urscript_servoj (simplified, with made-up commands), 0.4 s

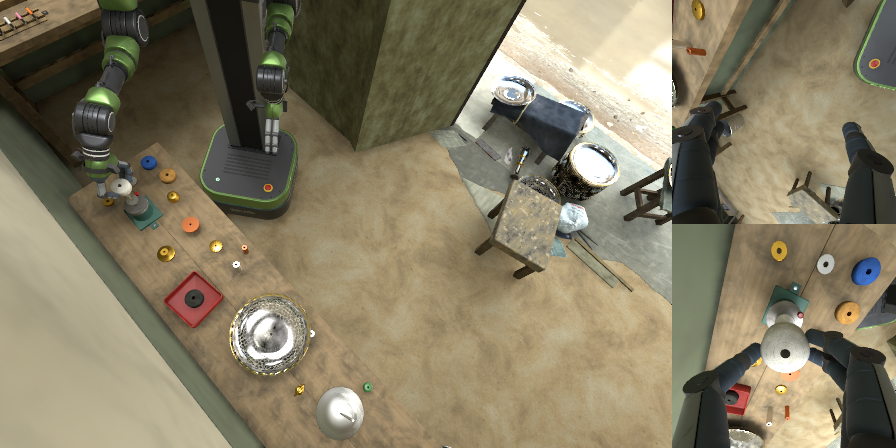R joints -9 14 85 -13 -61 -161, 617 -154 193, 0 0 -100, -99 13 0, 45, tips 0 -31 145, 12 31 147, -12 31 146. L joints 6 -26 120 0 -109 0, 329 246 157, 43 4 -90, -90 -9 -43, 126, tips 0 75 145, 12 -74 147, -12 -74 147. Torso joints 813. Base. Camera 1081 471 1226, -41 2 -91, -14 99 9
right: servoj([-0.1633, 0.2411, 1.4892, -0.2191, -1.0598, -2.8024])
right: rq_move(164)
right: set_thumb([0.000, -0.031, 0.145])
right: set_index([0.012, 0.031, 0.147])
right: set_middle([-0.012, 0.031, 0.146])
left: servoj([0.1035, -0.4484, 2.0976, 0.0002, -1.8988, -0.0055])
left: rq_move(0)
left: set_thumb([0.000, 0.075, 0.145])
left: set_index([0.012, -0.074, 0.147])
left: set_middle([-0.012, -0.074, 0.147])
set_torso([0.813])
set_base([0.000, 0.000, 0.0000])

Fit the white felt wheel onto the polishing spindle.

right: servoj([-0.1624, 0.2408, 1.4644, -0.2217, -1.0353, -2.7969])
right: rq_move(194)
right: set_thumb([0.000, -0.023, 0.143])
right: set_index([0.012, 0.024, 0.146])
right: set_middle([-0.012, 0.025, 0.145])
